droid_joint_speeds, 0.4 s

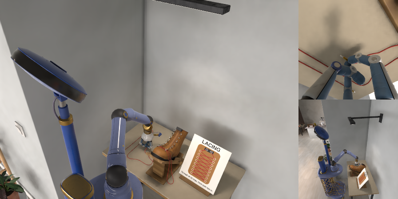R joints -44 64 -36 83 44 48 160, 561 195 828, 0 -1 -100, -97 -23 0, 13, tips 0 26 98, 8 3 133, -8 3 134. Torso joints 590. Base. Camera -470 -597 2174, 65 50 -57, 62 -78 2

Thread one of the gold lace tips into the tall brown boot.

[0.09, -0.35, 0.16, 0.26, -0.30, -0.07, -1.03, 1.00, 0.000, 0.000, 0.000, 0.000, 0.000, 0.000, 0.000, 0.000, 0.000, 0.000, 0.000, 0.000, 0.000]
